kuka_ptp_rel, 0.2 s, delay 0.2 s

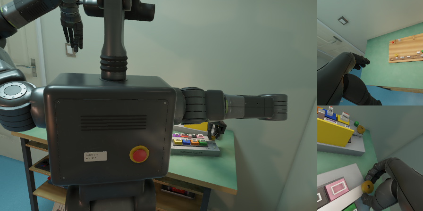R joints 64 86 -82 109 43 -75 100, 382 -542 79, -1 0 -100, 42 -91 0, 29, tips 14 25 124, 24 68 125, 6 69 125, -10 41 59, -21 40 54. L joints 118 34 -60 106 88 -115 70, 385 123 500, 0 0 -100, -100 0 0, 96, tips 15 12 123, 21 -106 124, 4 -106 125, -13 -107 122, -28 -104 102. Torso joints 312. Base. Camera -529 19 598, 91 -24 -34, -23 -97 9

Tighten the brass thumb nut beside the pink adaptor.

R: PTP_REL {A1 -1.86, A2 2.38, A3 0.74, A4 -2.93, A5 10.15, A6 12.75, A7 -22.58}
R: GRIP(29.8)
R: SET_thumb({thumb_x 0.9, thumb_y -0.8, thumb_z 0.0})
R: SET_ring({ring_x 0.1, ring_y -1.1, ring_z 2.8})
R: SET_little({little_x -0.4, little_y -0.2, little_z 3.1})
